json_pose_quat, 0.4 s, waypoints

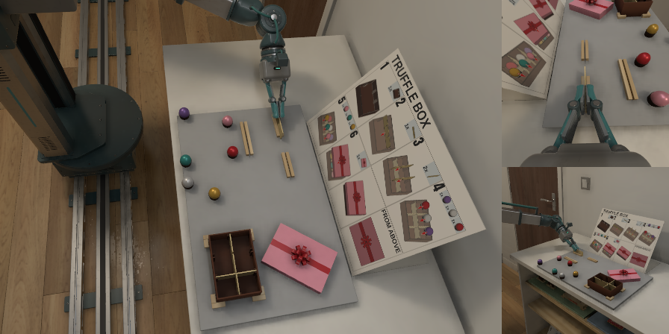R 636 -462 50, 0 -82 -57, -100 0 0, 1. Camera 388 -1014 837, 17 45 -88, 98 -18 9
{"arm": {"position": [0.636, -0.462, 0.050], "rotation": [0.330, 0.628, -0.623, 0.329], "gripper": 0.001}}

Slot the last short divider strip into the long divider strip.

{"arm": {"position": [0.636, -0.462, 0.057], "rotation": [0.328, 0.629, -0.621, 0.333]}}
